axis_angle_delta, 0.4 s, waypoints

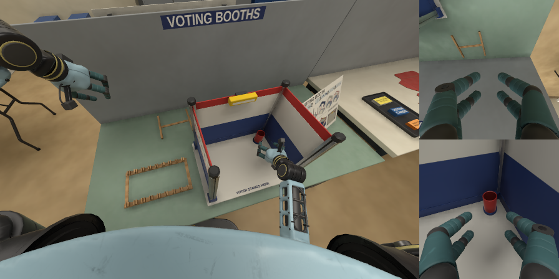R 494 -256 132, 81 4 -58, 3 -100 -2, 56, tips 19 -36 131, 19 36 131, -19 36 131, -19 -36 131. L 486 399 432, 52 8 -85, -23 97 -5, 28, tips 18 22 131, 19 -22 132, -19 -22 131, -19 22 131. Base. Camera 122 5 729, 56 4 -83, 7 -100 0

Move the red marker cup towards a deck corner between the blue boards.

right position: -2.5 1.2 4.6; rotation: -0.15 0.88 -0.45 10.3; gripper: 5.6; index: 0.0 0.0 0.0; ring: 0.0 0.0 0.0
left position: 0.0 0.1 -0.1; gripper: 2.8; thumb: 0.0 0.1 0.0; index: 0.0 0.0 0.0; middle: 0.0 0.0 0.0; ring: 0.0 0.0 0.0
base: 0.0 0.0 0.0
